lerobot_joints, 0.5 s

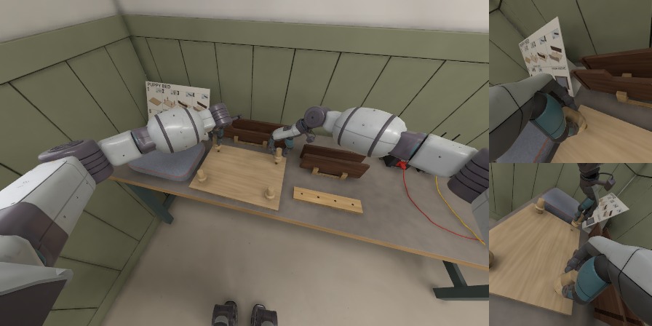R joints 81 44 -86 89 96 -48 -34, 713 -116 934, -1 0 -100, 33 94 -1, 26, tips 21 34 153, 34 80 155, 8 80 154. L joints 73 38 -75 92 29 -90 94, 780 216 930, 3 2 -100, -75 -66 -3, 26, tips 21 -33 153, 34 -79 155, 9 -80 154. Torso joints 550. Base. Head 5 50. Camera 129 7 1525, 64 5 -77, 9 -100 0
{"right_j1.pos": 81.3, "right_j2.pos": 43.9, "right_j3.pos": -85.6, "right_j4.pos": 88.8, "right_j5.pos": 95.8, "right_j6.pos": -48.1, "right_j7.pos": -34.0, "right_grip.pos": 22, "right_thumb_x.pos": 21.3, "right_thumb_y.pos": 33.6, "right_thumb_z.pos": 152.9, "right_index_x.pos": 33.6, "right_index_y.pos": 79.9, "right_index_z.pos": 154.6, "right_middle_x.pos": 8.3, "right_middle_y.pos": 79.6, "right_middle_z.pos": 154.4, "left_j1.pos": 73.0, "left_j2.pos": 37.9, "left_j3.pos": -75.5, "left_j4.pos": 92.1, "left_j5.pos": 29.2, "left_j6.pos": -89.6, "left_j7.pos": 94.0, "left_grip.pos": 22, "left_thumb_x.pos": 21.0, "left_thumb_y.pos": -33.0, "left_thumb_z.pos": 152.6, "left_index_x.pos": 33.7, "left_index_y.pos": -78.7, "left_index_z.pos": 154.5, "left_middle_x.pos": 8.5, "left_middle_y.pos": -80.3, "left_middle_z.pos": 154.3, "t1.pos": 549.8, "forward.pos": 0.0, "left.pos": 0.0, "turn_left.pos": 0.0, "pan.pos": 4.9, "tilt.pos": 49.9}

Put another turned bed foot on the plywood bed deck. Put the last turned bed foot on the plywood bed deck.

{"right_j1.pos": 78.8, "right_j2.pos": 43.2, "right_j3.pos": -85.6, "right_j4.pos": 86.9, "right_j5.pos": 95.9, "right_j6.pos": -46.0, "right_j7.pos": -36.5, "right_grip.pos": 9, "right_thumb_x.pos": 25.5, "right_thumb_y.pos": 70.1, "right_thumb_z.pos": 139.7, "right_index_x.pos": 30.9, "right_index_y.pos": 61.1, "right_index_z.pos": 148.4, "right_middle_x.pos": 7.7, "right_middle_y.pos": 61.9, "right_middle_z.pos": 147.0, "left_j1.pos": 70.8, "left_j2.pos": 37.3, "left_j3.pos": -76.7, "left_j4.pos": 91.1, "left_j5.pos": 25.2, "left_j6.pos": -87.1, "left_j7.pos": 96.5, "left_grip.pos": 10, "left_thumb_x.pos": 24.4, "left_thumb_y.pos": -69.0, "left_thumb_z.pos": 139.3, "left_index_x.pos": 30.9, "left_index_y.pos": -60.4, "left_index_z.pos": 148.5, "left_middle_x.pos": 8.0, "left_middle_y.pos": -62.8, "left_middle_z.pos": 146.4, "t1.pos": 550.8, "forward.pos": 0.1, "left.pos": -0.1, "turn_left.pos": 0.0, "pan.pos": 5.0, "tilt.pos": 49.9}
